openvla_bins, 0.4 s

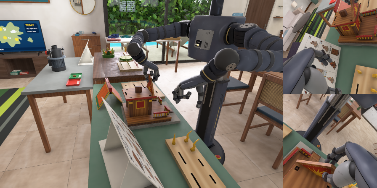R 58 -87 1019, 1 90 43, 96 -14 25, 20, tips 15 29 124, 24 64 125, 6 64 125, -10 41 58, -22 41 53. L 191 34 681, -1 90 44, 85 24 -47, 68, tips 15 -5 125, 24 -88 125, 6 -88 125, -10 -40 66, -22 -39 59. Base. Camera 632, 1 -90 -44

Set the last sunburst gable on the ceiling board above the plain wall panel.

128 121 124 128 128 128 63 128 128 128 128 128 128 129 128 128 128 127 133 128 127 131 128 128 128 128 128 128 181 128 128 128 128 128 128 128 128 128 128 128 128 128 128 128 128 128 128
